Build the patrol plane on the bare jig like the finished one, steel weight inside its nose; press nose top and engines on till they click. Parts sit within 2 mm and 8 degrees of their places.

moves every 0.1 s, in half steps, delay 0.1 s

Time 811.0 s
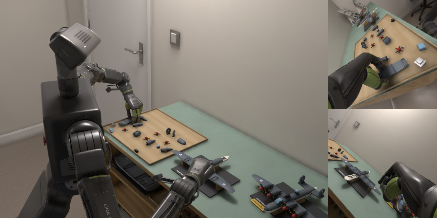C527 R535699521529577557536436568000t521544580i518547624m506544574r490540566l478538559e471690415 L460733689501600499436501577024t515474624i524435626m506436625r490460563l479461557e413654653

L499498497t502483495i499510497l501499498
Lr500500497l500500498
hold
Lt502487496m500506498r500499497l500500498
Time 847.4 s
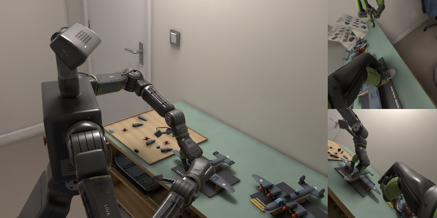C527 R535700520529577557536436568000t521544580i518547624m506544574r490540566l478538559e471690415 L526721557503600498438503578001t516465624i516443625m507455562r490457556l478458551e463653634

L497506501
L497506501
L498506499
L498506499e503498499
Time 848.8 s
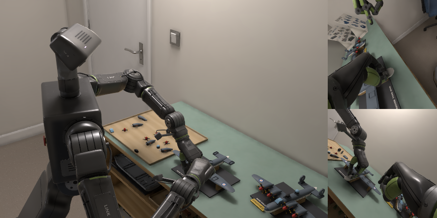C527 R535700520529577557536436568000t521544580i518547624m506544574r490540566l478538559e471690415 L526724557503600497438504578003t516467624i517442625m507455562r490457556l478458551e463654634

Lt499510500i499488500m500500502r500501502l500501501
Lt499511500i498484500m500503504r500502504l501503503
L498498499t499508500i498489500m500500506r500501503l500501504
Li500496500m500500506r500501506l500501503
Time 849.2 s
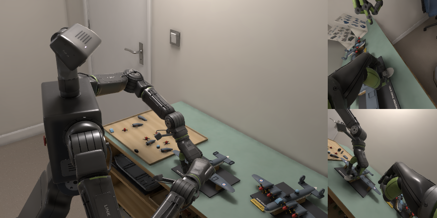C527 R535700520529577557536436568000t521544580i518547624m506544574r490540566l478538559e471690415 L526724557503600498438504578020t515477624i515428625m507457566r490459559l478460553e463654634

Li500501500m500500506l501501506
Li500501500m500500505r500501505
Lm500500504r500500502
Lr500500502l500500501
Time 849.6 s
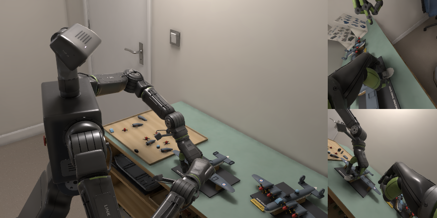C527 R535700520529577557536436568000t521544580i518547624m506544574r490540566l478538559e471690415 L526724557503600498438504578021t515479624i515428625m507456573r490460565l479461559e463654634

L497494501
L497488501
L499478504500498500500
L498468510500494500500
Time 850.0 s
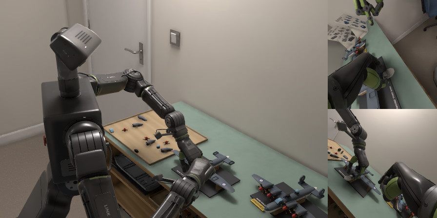C527 R535700520529577557536436568000t521544580i518547624m506544574r490540566l478538559e471690415 L526722558503600498437504578021t515479624i515428625m507456574r490460566l479461559e463653634

L496466528500484500500
L495474554500470500500
L493484583500454500500
L493492608499440502500
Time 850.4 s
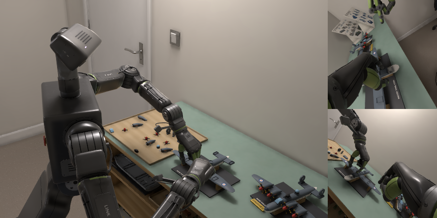C527 R535700520529577557536436568000t521544580i518547624m506544574r490540566l478538559e471690415 L526717566503600498426504567021t515479624i515428625m507456574r490460566l479461559e459651638

L493496625501432503500e430502540
L493498631501428503500e435498534
L493498631502426501500e439502527
L492500633502424501500e448500521
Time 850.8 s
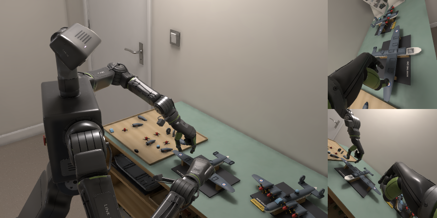C527 R535699520529577557536436568000t521544580i518547624m506544574r490540566l478538559e471690415 L525716593502600500402502522021t515479624i515428625m507456574r490460566l479461559e445651646

L492502633499424502500
L494506634499424502500
L493516623499430502500
L494528609501440503500
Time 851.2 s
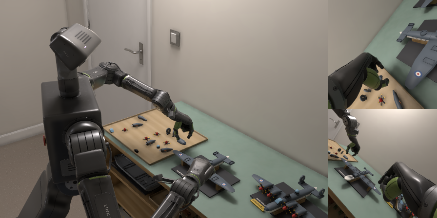C527 R535699520529577557536436568000t521544580i518547624m506544574r490540566l478538559e471690415 L524718625501600500408501461021t515479624i515428625m507456574r490460566l479461559e434652650

L495534585502452501500
L497536556502466501500e506512496
L497532531500482500500e510506495
L498520510500494500500
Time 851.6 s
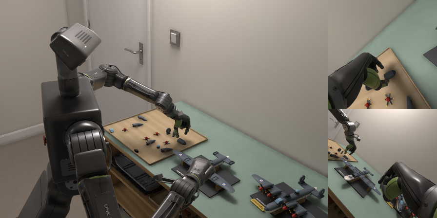C527 R535699521529577557536436568000t521544580i518547624m506544574r490540566l478538559e471690415 L523725638500600500421500439021t515479624i515428625m507456574r490460566l479461559e434654650

L498510499
L499502497
hold
hold
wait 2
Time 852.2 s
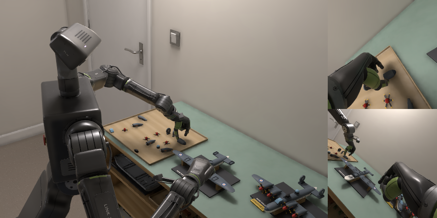C527 R535700521529577557536436568000t521544580i518547624m506544574r490540566l478538559e471689415 L524727639500600500422500438021t515479624i515428625m507456574r490460566l479461559e435655649

L499498497
hold
L499498497
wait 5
L498500499500498500500
L496504499501498498500
L495512496
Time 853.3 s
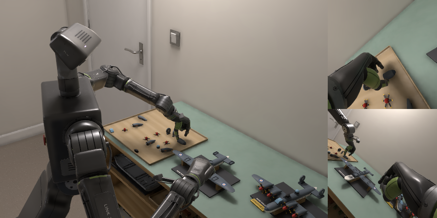C527 R535700520529577557536436568000t521544580i518547624m506544574r490540566l478538559e471689415 L523728638500600500422500437021t515479624i515428625m507456574r490460566l479461559e435655649

L495518496
L497518497
L498518499
L498514499
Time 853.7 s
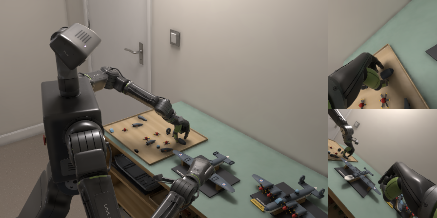C527 R535700521529577557536436568000t521544580i518547624m506544574r490540566l478538559e471689415 L523732638501600500422500437021t515479624i515428625m507456574r490460566l479461559e435657649

L498508499
hold
hold
Lt500495500i500505500
hold
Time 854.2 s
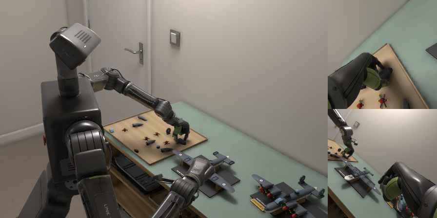C527 R535699520529577557536436568000t521544580i518547624m506544574r490540566l478538559e471689415 L523733638501600500422501437021t515479624i515428625m507456574r490460566l479461559e435658649

Li500505500
Lt500496500i500506500
Lt500496500i500506500
Lt500496500i501506500
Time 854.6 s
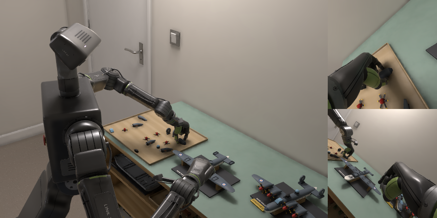C527 R535700520529577557536436568000t521544580i518547624m506544574r490540566l478538559e471689415 L523733638501600500422501437014t515473624i515433626m507456574r490460566l479461559e435658649

Lt500499500i501507499
Lt500497499r500500499
Lt501495499i501508498m500500497r500500497l500499498
Lt501494498i501506498l501500497
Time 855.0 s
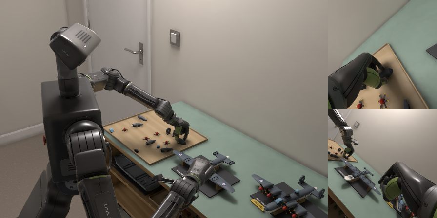C527 R535699520529577557536436568000t521544580i518547624m506544574r490540566l478538559e471689415 L523733638501600500422501437012t515473624i515435626m507456574r490459566l479461559e435658649

Lt501493498i501507498m500500497r500500497l501500497
Lm500500497r500500497l501500498
L499502497m500500497r500500497l500499498
hold
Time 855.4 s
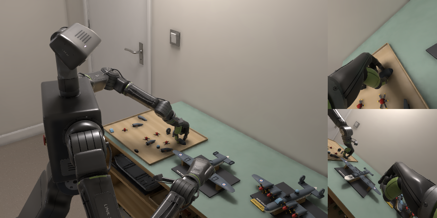C527 R535700520529577557536436568000t521544580i518547624m506544574r490540566l478538559e471689415 L523733638501600500422501437011t515472624i515436626m507456570r490460562l479461556e435658649

Lt500494499m500500497r500499498l500499498
L496498499
L496490499
L499476497
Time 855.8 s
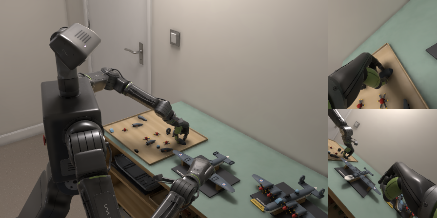C527 R535700521529577557536436568000t521544580i518547624m506544574r490540566l478538559e471689415 L523733638501600500422501437011t515472624i515436625m507456567r490459559l479460554e435658649

L500456494500502500500
L499442478500510500500
L500438460498522499500
L501444432500536500500
